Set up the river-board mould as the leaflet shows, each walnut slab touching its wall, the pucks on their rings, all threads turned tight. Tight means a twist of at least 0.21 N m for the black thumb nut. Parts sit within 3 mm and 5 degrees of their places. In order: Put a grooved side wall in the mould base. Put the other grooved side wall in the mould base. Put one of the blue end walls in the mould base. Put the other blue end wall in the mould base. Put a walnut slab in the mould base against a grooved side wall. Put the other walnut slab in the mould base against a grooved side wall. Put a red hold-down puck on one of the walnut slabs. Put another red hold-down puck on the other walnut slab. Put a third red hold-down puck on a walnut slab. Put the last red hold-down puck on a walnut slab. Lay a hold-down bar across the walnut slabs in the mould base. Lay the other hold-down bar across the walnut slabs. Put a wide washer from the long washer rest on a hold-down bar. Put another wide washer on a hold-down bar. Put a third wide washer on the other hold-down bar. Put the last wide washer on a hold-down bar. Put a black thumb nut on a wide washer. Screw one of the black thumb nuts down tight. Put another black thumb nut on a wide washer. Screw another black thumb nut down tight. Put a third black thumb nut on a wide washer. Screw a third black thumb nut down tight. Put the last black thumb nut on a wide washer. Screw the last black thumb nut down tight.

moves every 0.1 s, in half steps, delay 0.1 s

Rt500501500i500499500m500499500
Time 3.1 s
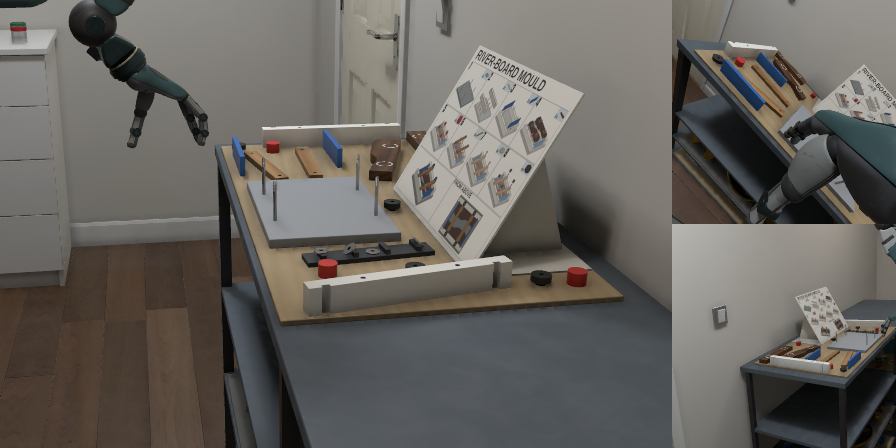C520 R430602658500600501594500533096t515488623i521606624m504606625e446473659

R515490495502506500500t500512501i500488501m500488500
R539474492506516499500t500511501i500487501
R564458484510526498500t500514501i500487501m500488500
R581448475512534498500t500513500i500488500m500488500
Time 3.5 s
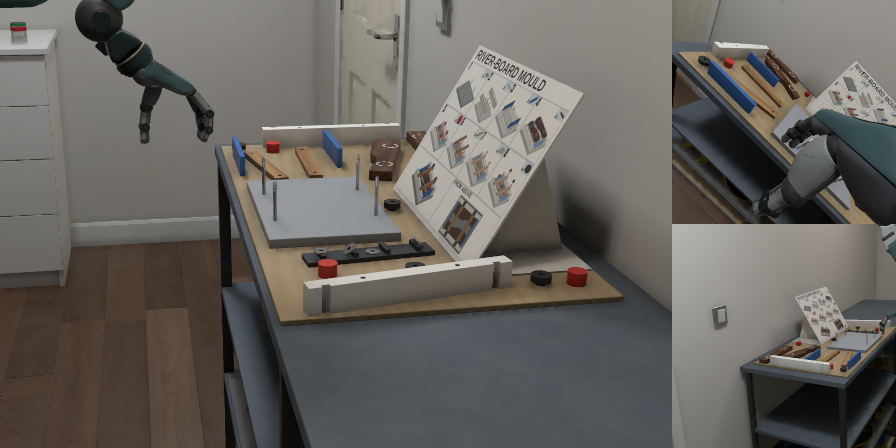C520 R435599657500600503596499526081t515498624i521594625m504596625e445469656

R590444467514538498500t500512500i500489500m500488500
R591442461514538498500t500512500i500490500m500488500
R590442455514536496500t500512500i500489500m500488500
R589442449514536496500t500510500i500494500m500489500
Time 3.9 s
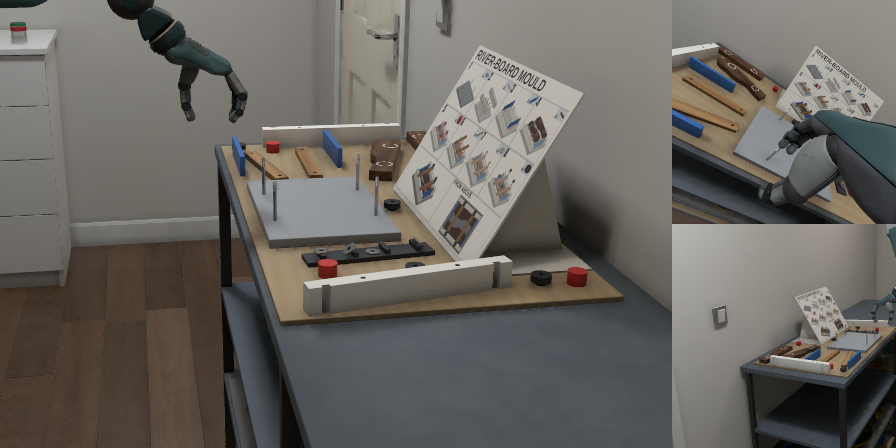C520 R454587651504599513600496500053t515513624i521581626m504582625e441452644

R586444442514536496500t500506499i500495499m500497499
R583444436513536494500t500502500i500496500m500496500
R578444431513534494500t500504499i500495499m500497499
R575444427513534494500t501514497i500489498m500493499
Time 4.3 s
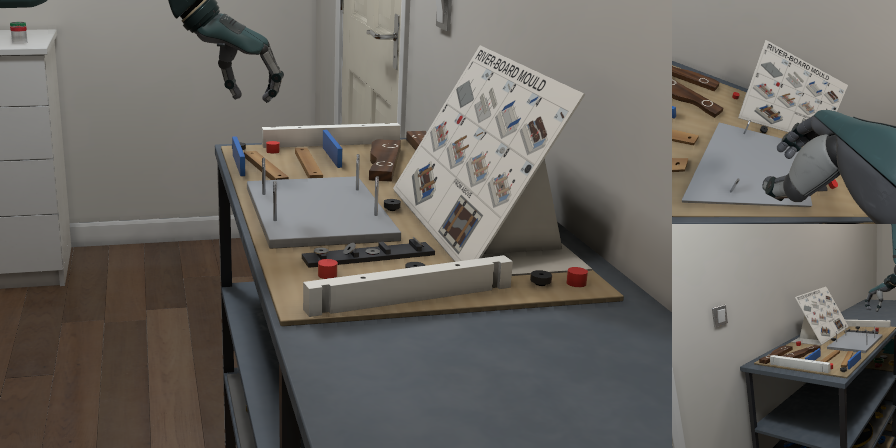C520 R472576639511597521596494474038t515520624i521573625m504574625e433440633

R573446423513534494500t500504500i500497500m500499500
R570448420511532494500t501509498i500494499m500497499
R565448415511532492500t499492502i500506501m500503501
R561448411511532492500m500502501
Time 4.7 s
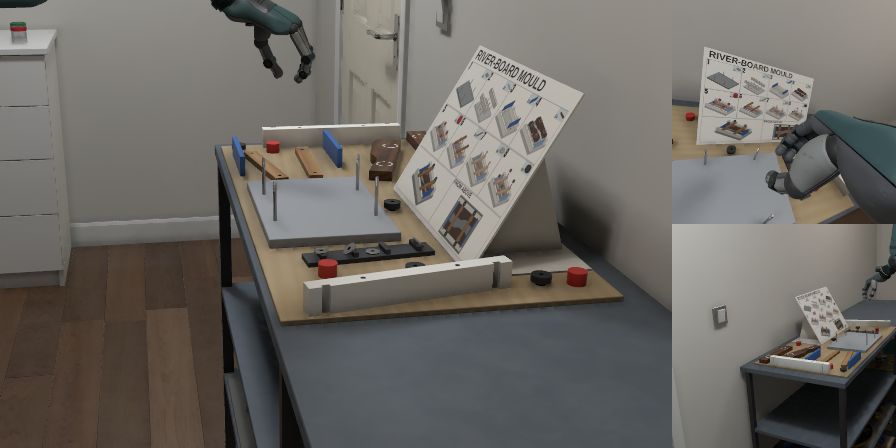C520 R487564624521594526587494452024t516529623i521566624m504570624e427433625

R556450408511532492500
R554450406511530492500
R549452403511530492500
R545452402511530490500
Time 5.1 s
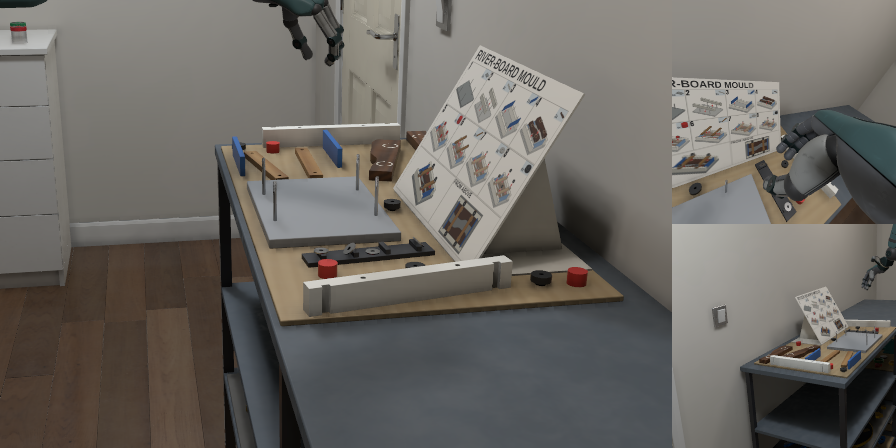C520 R499554606532590528574495433036t515521625i521572625m504572625e422430618

R540452398511528490500
R536452397509528491500
R532452396509528491500
R528454394509528491500
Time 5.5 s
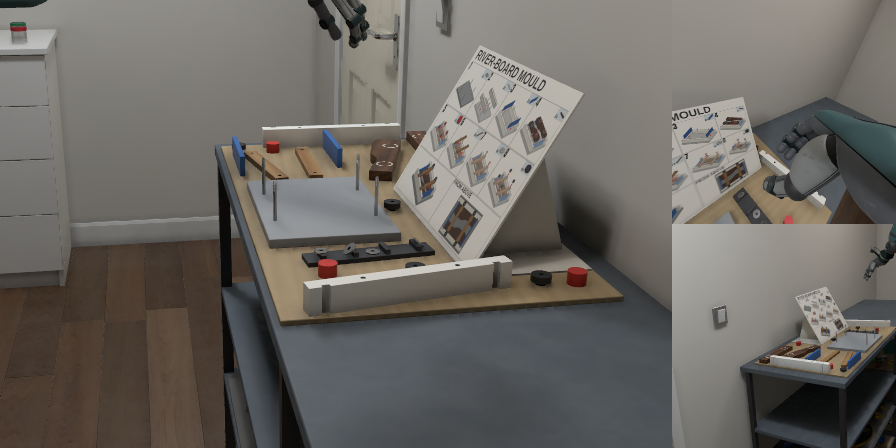C520 R508544586543586527558496419036t515521625i521572625m504572625e419429612

R523456393509528491500
R519456392509528491500
R513462405507524491500
R508470422505518493500
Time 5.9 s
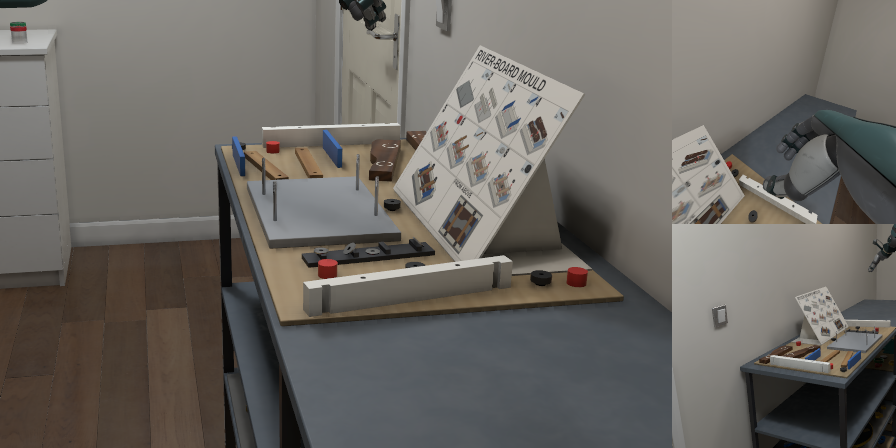C520 R514534564554581524541499409036t515521625i521572625m504572625e417430606

R504480451503512495500
R500490478
hold
hold
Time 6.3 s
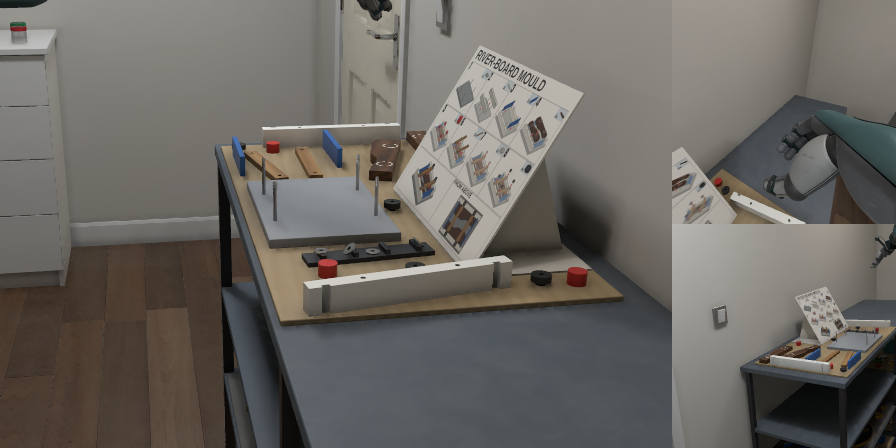C520 R515531556558579522535500406036t515521625i521572625m504572625e417431603

hold
R500504498
R500510500e500510500
R500518500e500518500
R498528500e498528500
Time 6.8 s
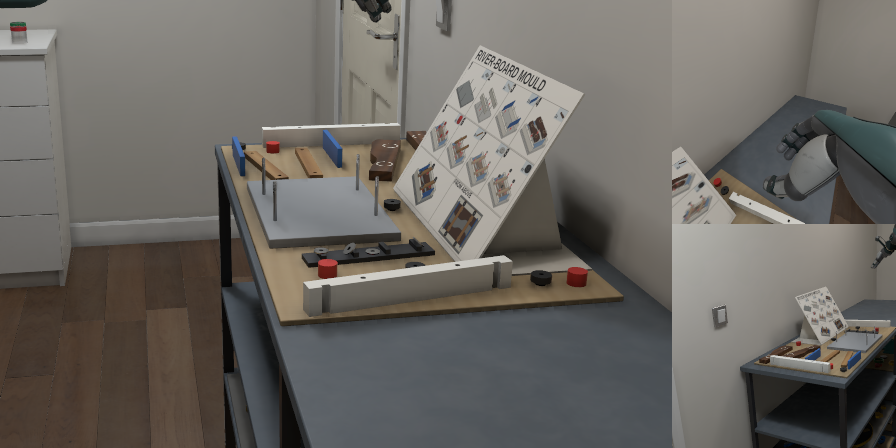C520 R515532555558579521535500406036t515521625i521572625m504572625e417431602

R500534500e500536500
R500544500e500542500
R500550500e504546497
R500554500e504548497
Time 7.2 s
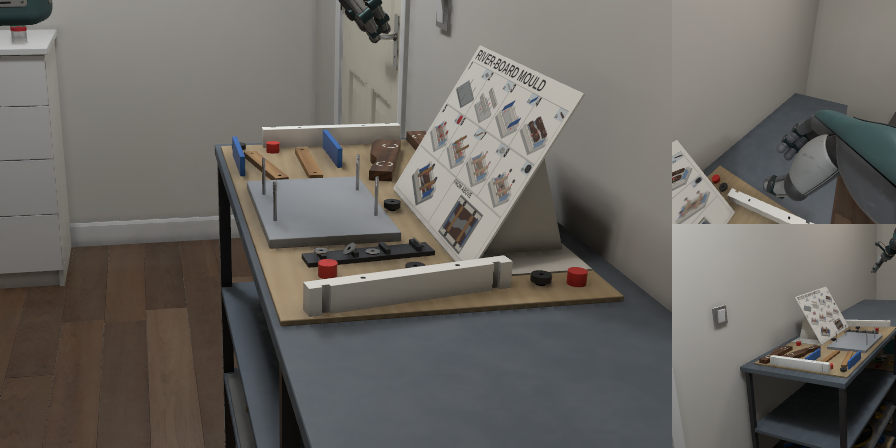C520 R515539555558579521535500406036t515521625i521572625m504572625e417438602

R500550500e502546500
R500544500e500544500
R500540500e500542500
R500542500e500542500
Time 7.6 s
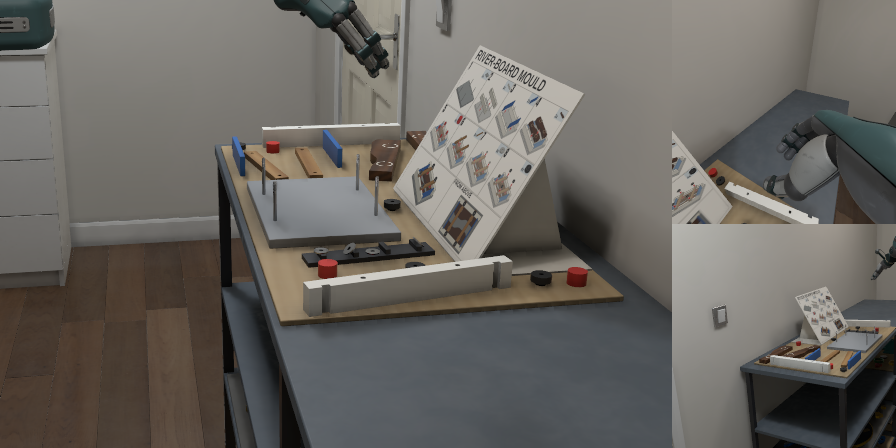C520 R515549555558579521535500406036t515521625i521572625m504572625e417448602

R500542500e500542500
R500540500e498540500
R500540500e498542500
R500544500e500544500
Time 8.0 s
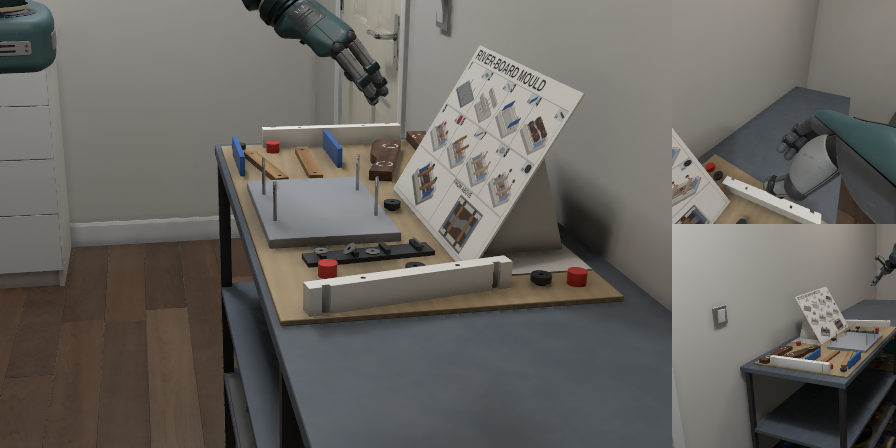C520 R515558555558579521535500406036t515521625i521572625m504572625e417457602

R500544500e500544500
R500540500e498542500
R500542500e498542500
R498542500e500542500
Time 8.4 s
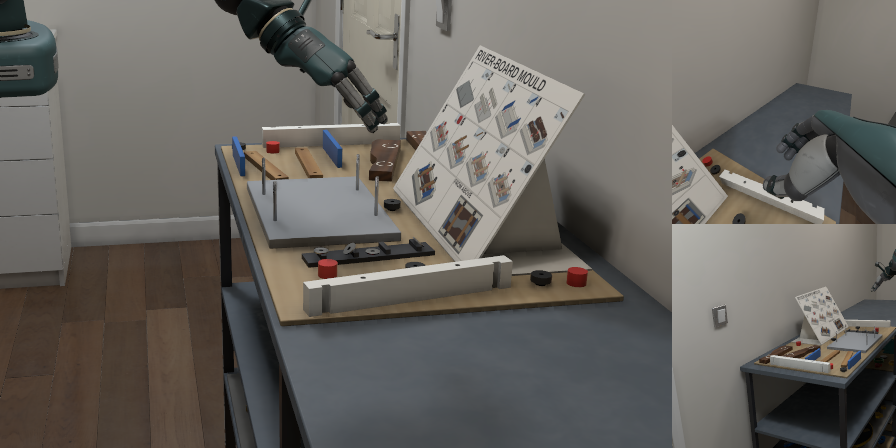C520 R515567555558579521535500406036t515521625i521572625m504572625e417466602

R500542500e500542500
R500542500e500542500
R500544500e500544500
R500544500e500544500
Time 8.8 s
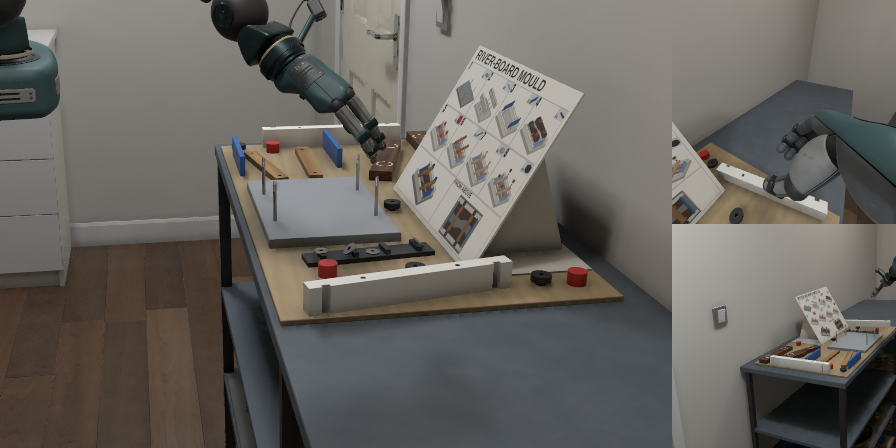C520 R515576555558579521535500406036t515521625i521572625m504572625e417475602

R500542500e500544500
R500542500e500542500
R500540500e500542500
R500540500e500542500
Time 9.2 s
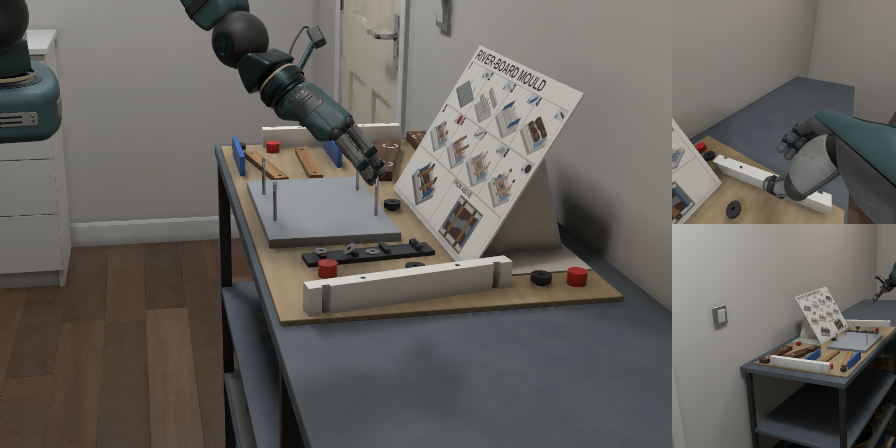C520 R515585556558579521535500406036t515521625i521572625m504572625e417484602

R500540500e498542500
R500544500e500544500
R500542500e500544500
R500536500e496540503
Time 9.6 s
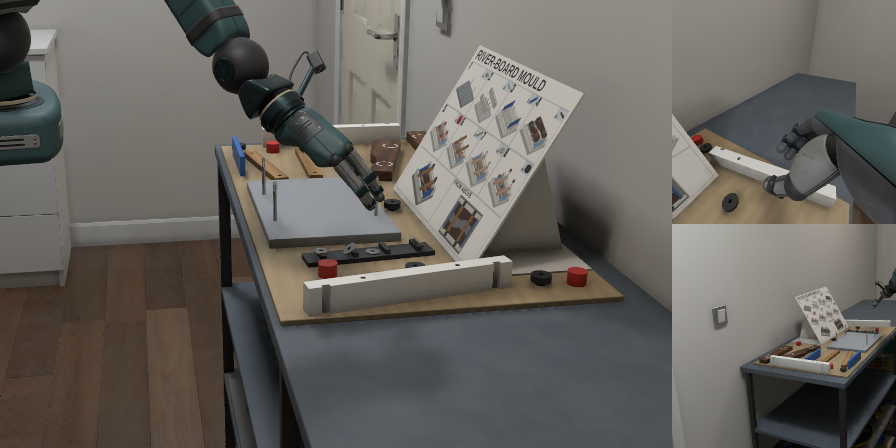C520 R515594555558579521535500406036t515521625i521572625m504572625e417493602

R500526500e494532503
R498518500e496522503
hold
hold
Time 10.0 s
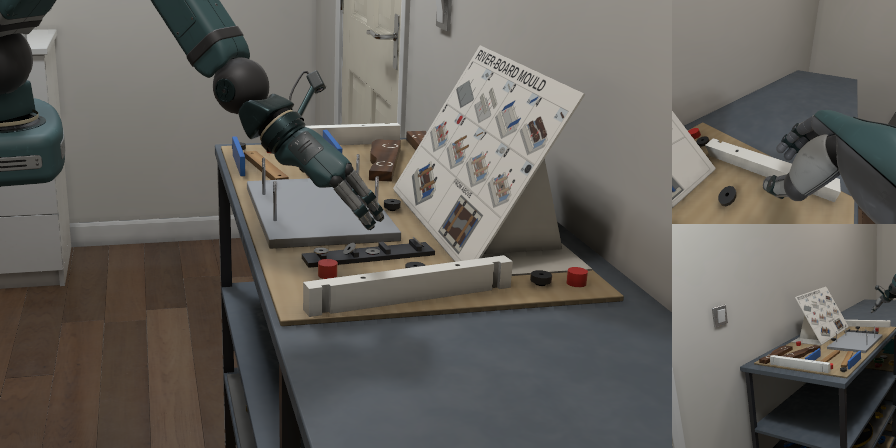C520 R515599555558579521535500406036t515521625i521572625m504572625e416500603

hold
hold
R517516491
R533532480
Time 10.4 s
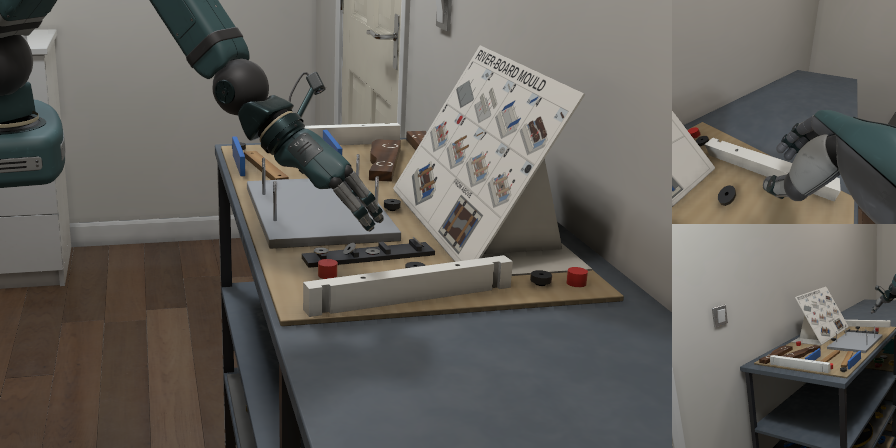C520 R515600555558579521535500406036t515521625i521572625m504572625e416500603

R550546472
R553548467
R546542472
R533530478
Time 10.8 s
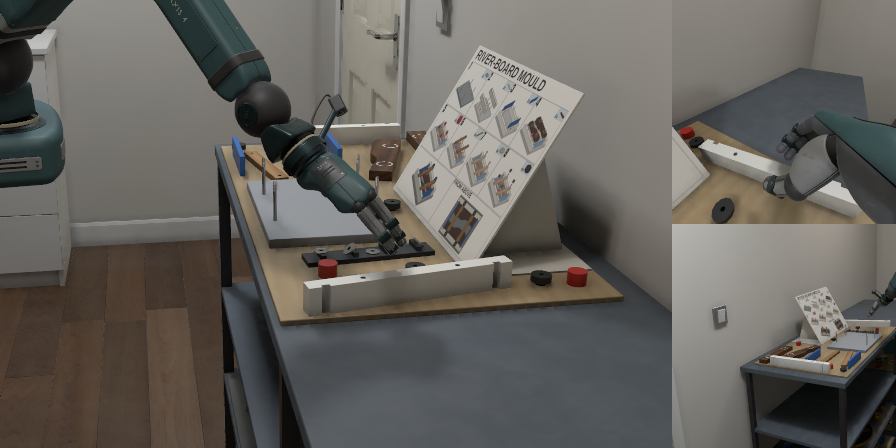C520 R524608551557579522535500406036t515521625i521572625m504572625e424509598

R518516487
hold
hold
hold
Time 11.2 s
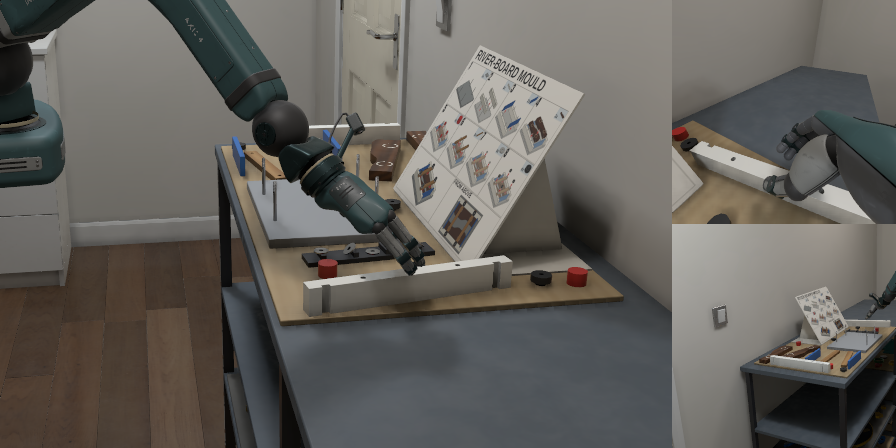C520 R528612548558579522535500406036t515521625i521572625m504572625e428514596

hold
R507510503
R513522506500498500500
R513530504
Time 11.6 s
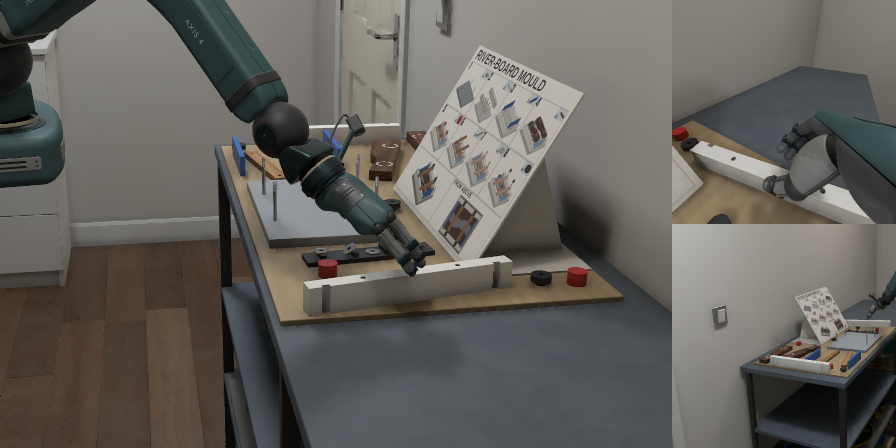C520 R529613548558579522535500406036t515521625i521572625m504572625e428515596

R505530503
R500526502
R500524500
R500516500
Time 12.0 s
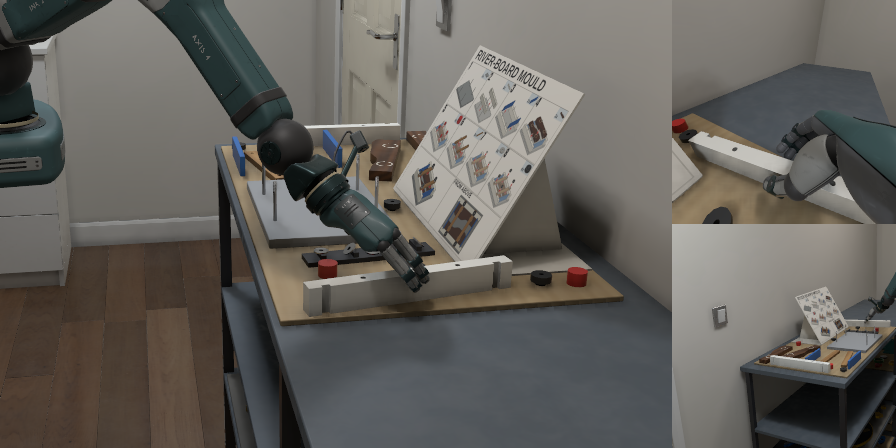C520 R530619548557579522536500407036t515521625i521572625m504572625e431519595

hold
hold
hold
Rt500507500i500496500m500495500
hold
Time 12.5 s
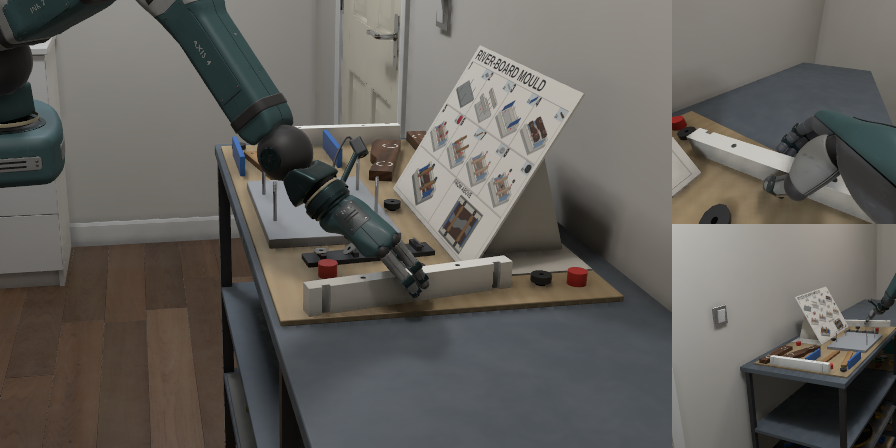C520 R530620548558579522536500407036t515521625i521572625m504572625e432520594

Rt500507500i500496500m500495500
Rt500506500i500496500m500494500
Rt501500500i500496500m500495500
Rt500499500i500496501m500494500
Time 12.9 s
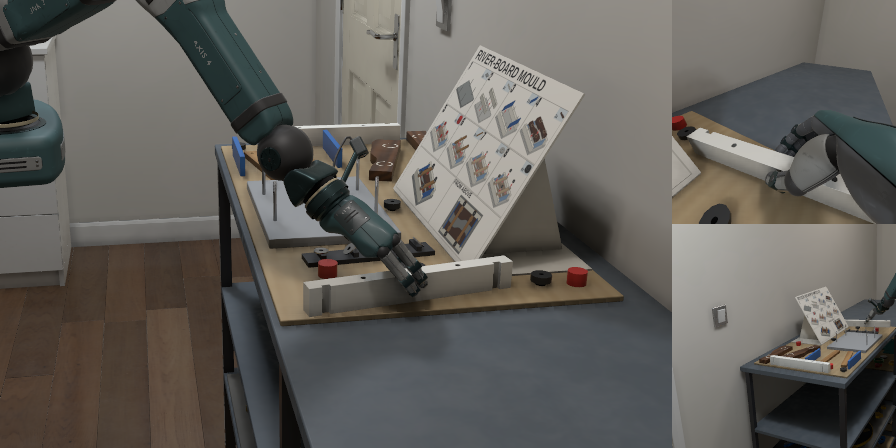C520 R530620548558579522536500407024t515528625i521568625m504566626e432520595

Ri500496500m500500499
Ri500495500
R500500500i500494499
Rt501505499i500498499m500498500
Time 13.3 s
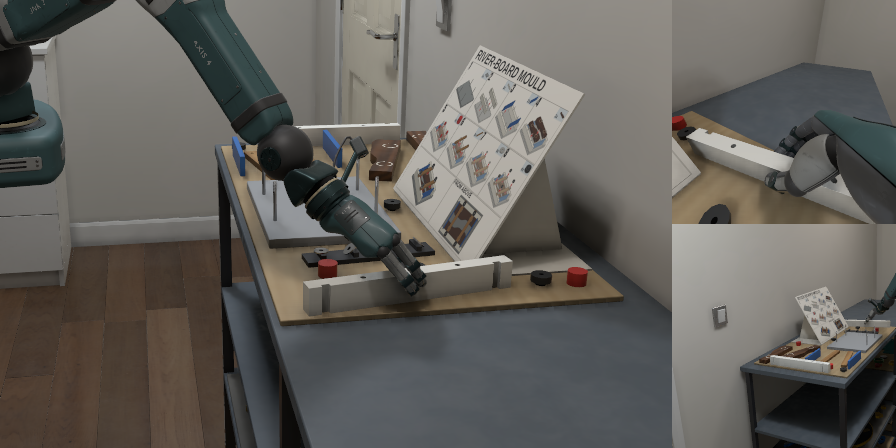C520 R530620548558579522536500407023t515526625i521563626m504564625e432520595

Rt501510497i500495498m500496499
Rt501515496i500493498m500494499
Rt501515496i499491497
hold
hold
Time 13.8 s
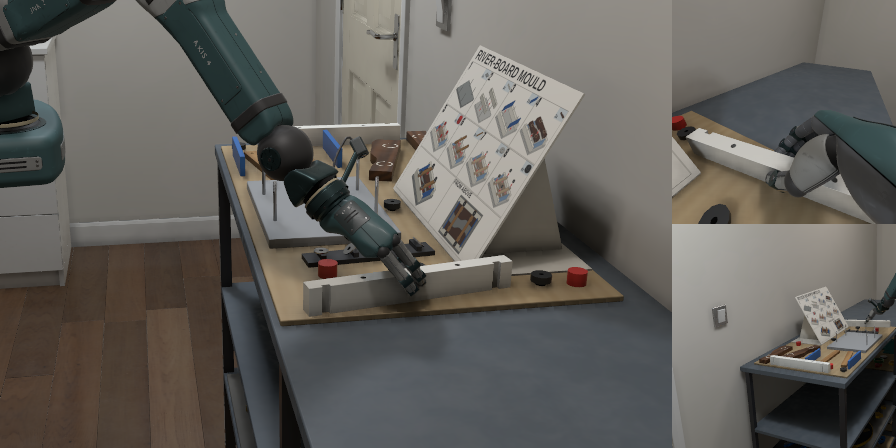C520 R530620548558579522536500407019t515528624i521562625m504563625e432520594

R500482500
R500464500
R502444500
R500432500
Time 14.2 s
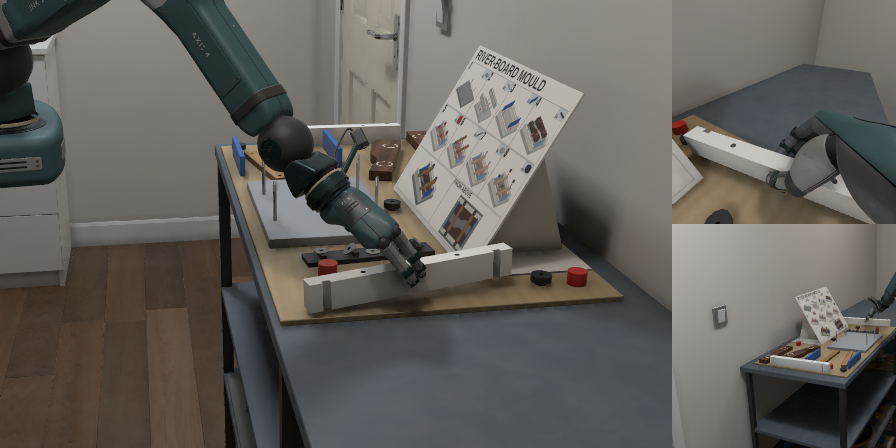C520 R530616548557579522536500407019t514528624i521562625m504563626e431518595

R500416500
R498402500
R496394503
R491396506
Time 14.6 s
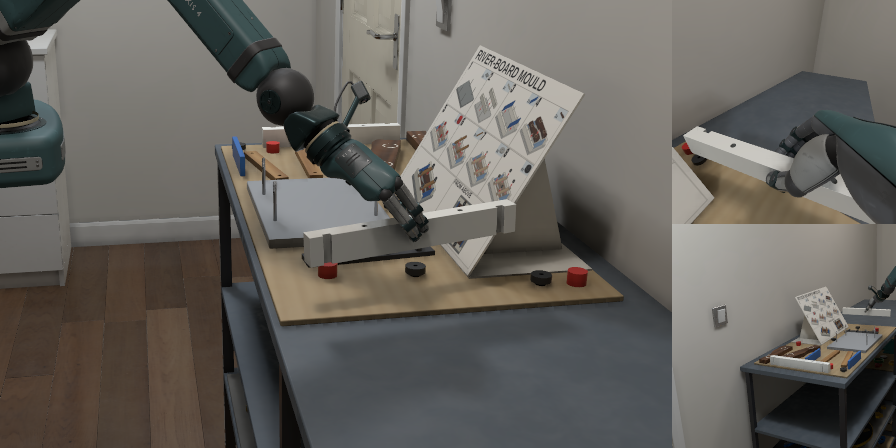C520 R530601548558579522536500407019t514528624i521562625m504563626e425510598

R468414517
R444432529
R421460539
R412486545500502500500
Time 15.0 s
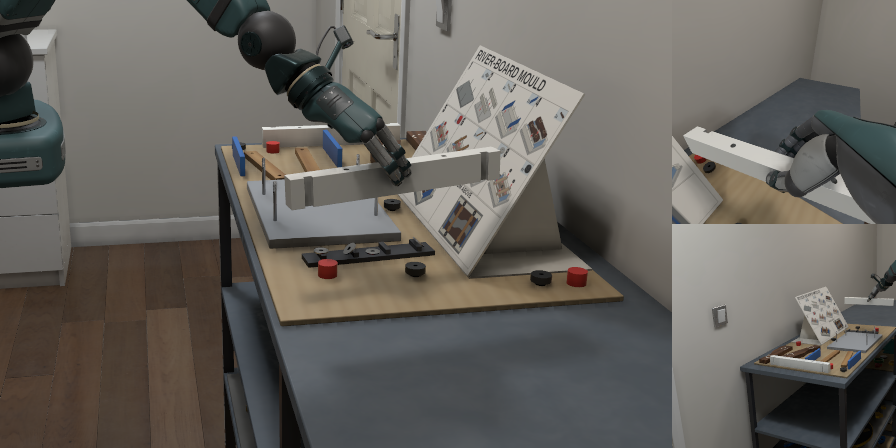C520 R522582552558579522535500406019t514528624i521562625m504563626e415498604

R410510545
R414520542
R431522535
R452520526
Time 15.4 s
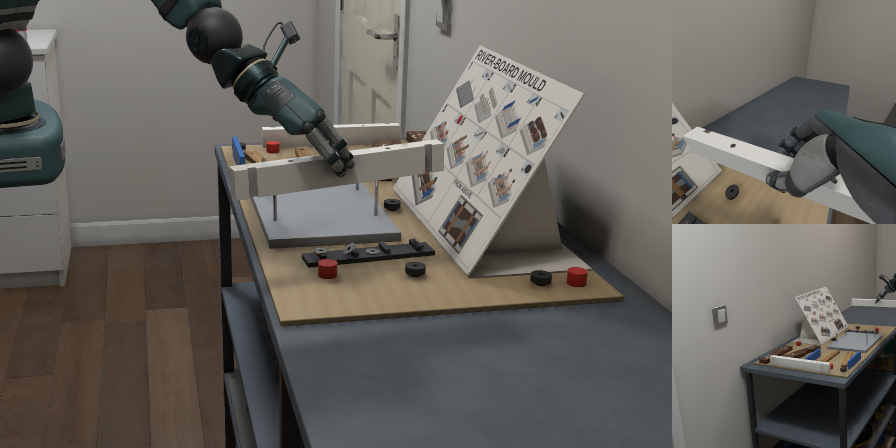C520 R504584561558579521534499406019t514528624i521562625m504563626e403489610

R474514514t503514497m500495498
hold
hold
hold
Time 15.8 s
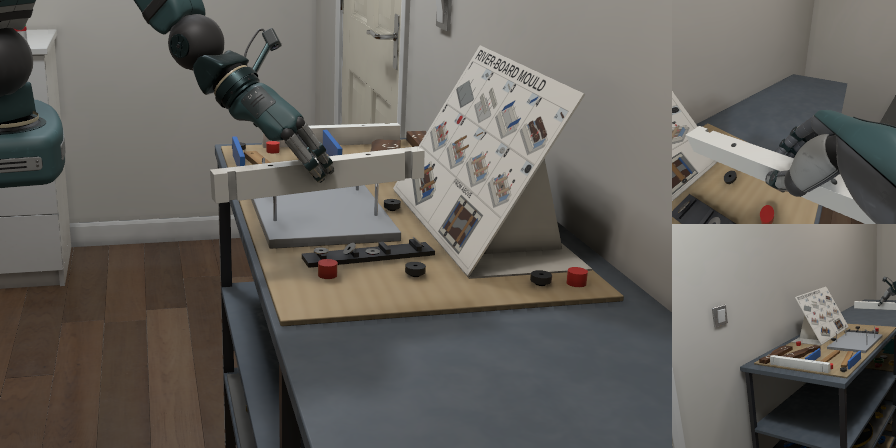C520 R499586563558579521534500406019t515528625i521562625m504563625e400487612

B500500502
B500500506
B500500513
B500500521
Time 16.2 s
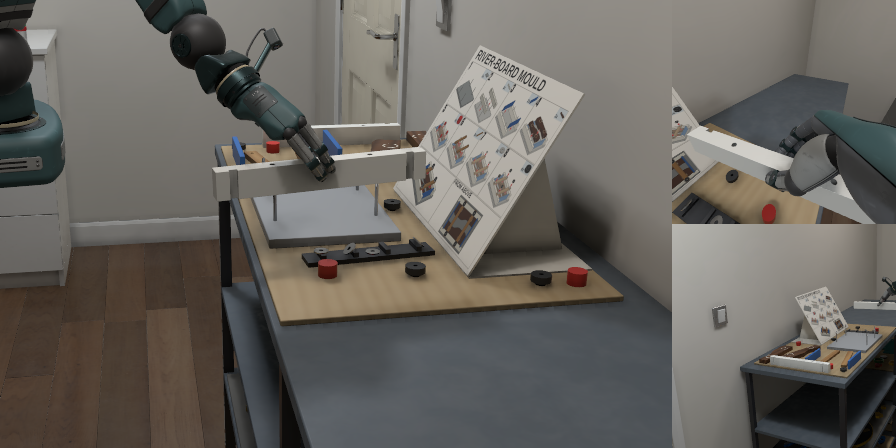C520 R500586565558579522535500406019t515528625i521562625m504563625e400487612

R500498502 B500500528
B500500535
Rt501514496 B500500542
B500500548
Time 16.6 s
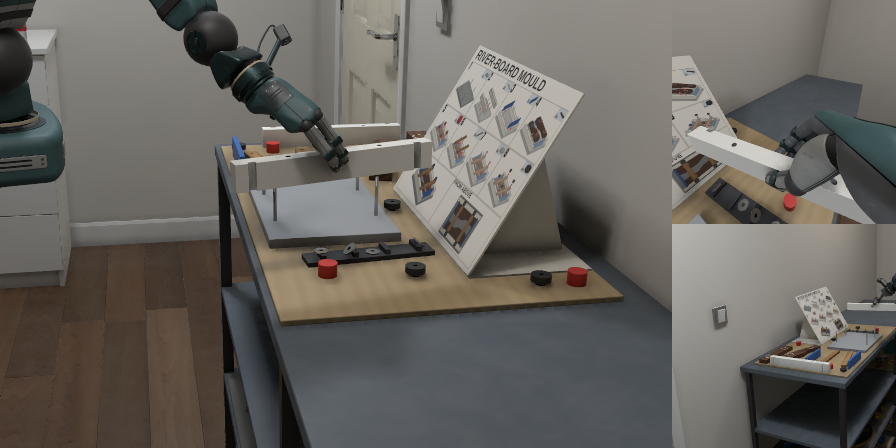C520 R504586578556579526543500410019t515528625i521562625m504563625e401487616

B500500554
R500498502 B500500559
B500500564
B500500569
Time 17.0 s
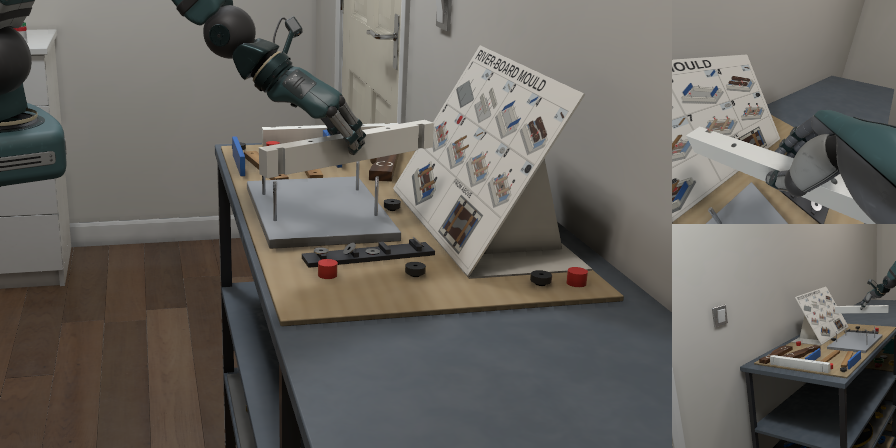C520 R510586603551579535557500418019t515528625i521562625m504563625e402487623

B500500574
B500500578
B500500581
B500500583
